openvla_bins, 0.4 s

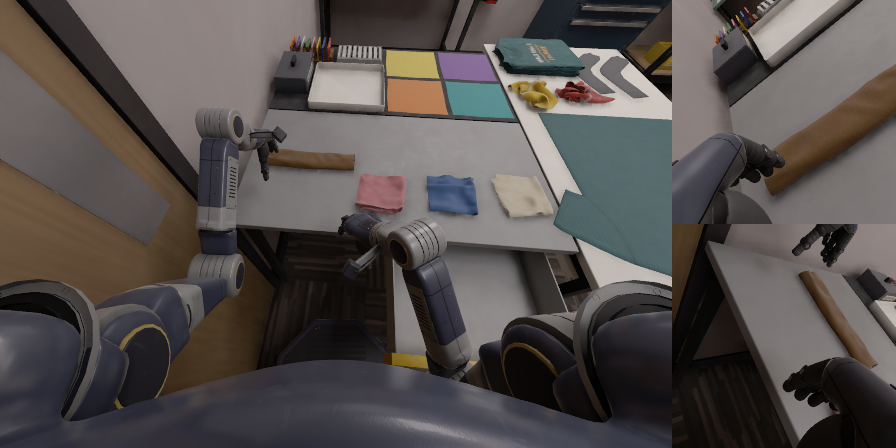R 48 58 583, -1 50 86, -54 -73 42, 96, tips 15 -9 124, 21 102 125, 4 102 125, -12 103 122, -28 102 104. L -195 -184 684, 2 50 86, -9 86 -50, 96, tips 15 9 124, 21 -102 125, 4 -102 125, -12 -103 122, -28 -102 104. Base. Head 0 60. Camera 1371, 0 -50 -87

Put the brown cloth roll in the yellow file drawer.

116 67 148 126 145 166 255 128 128 128 128 128 128 128 128 128 128 128 128 128 128 128 128 116 136 128 130 127 254 128 128 128 128 128 128 128 128 128 128 128 128 128 128 128 128 128 128 128 128
